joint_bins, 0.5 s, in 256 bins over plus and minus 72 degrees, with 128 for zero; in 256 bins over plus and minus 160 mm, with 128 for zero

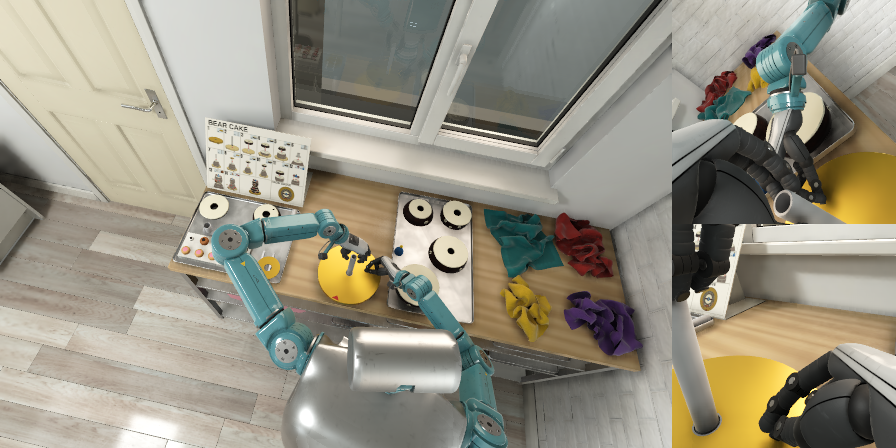R joints 53 9 -63 88 47 -47 51, 480 148 48, -27 62 -74, 91 41 1, 0, tips 14 52 122, 25 48 122, 6 44 66. L joints 129 64 -123 117 115 -45 -28, 448 212 173, 0 0 -100, -37 93 0, 28, tips 15 -25 124, 24 -68 126, 7 -68 125. Torso joints 260. Base. Camera -47 130 1263, 47 15 -87, 42 -90 7

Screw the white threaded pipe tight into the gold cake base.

128 128 128 129 128 128 128 0 128 128 128 128 128 128 128 128 128 128 130 130 133 115 129 149 42 128 124 128 128 134 128 128 133 128 127 128 128 128
